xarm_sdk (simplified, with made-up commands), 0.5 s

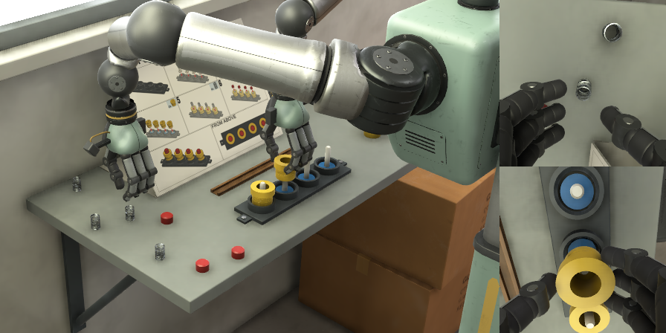R 415 37 93, -4 0 -100, -100 0 4, 44, tips 0 -30 145, 23 25 146, 0 33 147, -23 25 146. L 581 330 79, -6 0 -100, 100 1 -6, 31, tips 0 25 145, 23 -23 146, 0 -23 147, -23 -23 147. Base. Camera -557 1239 942, 58 -65 -49, -73 -68 3
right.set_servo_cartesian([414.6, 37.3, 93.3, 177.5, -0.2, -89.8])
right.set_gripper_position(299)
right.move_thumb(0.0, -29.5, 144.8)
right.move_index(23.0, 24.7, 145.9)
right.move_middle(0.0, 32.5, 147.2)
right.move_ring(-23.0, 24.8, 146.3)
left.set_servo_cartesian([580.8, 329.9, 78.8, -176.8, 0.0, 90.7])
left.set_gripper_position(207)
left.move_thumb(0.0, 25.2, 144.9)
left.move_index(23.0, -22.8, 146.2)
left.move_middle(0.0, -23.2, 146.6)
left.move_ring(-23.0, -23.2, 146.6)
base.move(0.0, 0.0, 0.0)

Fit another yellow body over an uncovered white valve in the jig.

right.set_servo_cartesian([414.9, 37.0, 62.1, 177.6, -0.2, -89.9])
right.set_gripper_position(305)
right.move_thumb(0.0, -30.7, 144.8)
right.move_index(23.0, 25.8, 145.9)
right.move_middle(0.0, 33.7, 147.3)
right.move_ring(-23.0, 25.9, 146.3)
left.set_servo_cartesian([580.9, 329.8, 78.7, -176.8, 0.0, 90.6])
left.set_gripper_position(205)
left.move_thumb(0.0, 24.8, 145.0)
left.move_index(23.0, -22.7, 146.3)
left.move_middle(0.0, -23.1, 146.6)
left.move_ring(-23.0, -23.1, 146.6)
base.move(0.0, 0.1, 0.0)
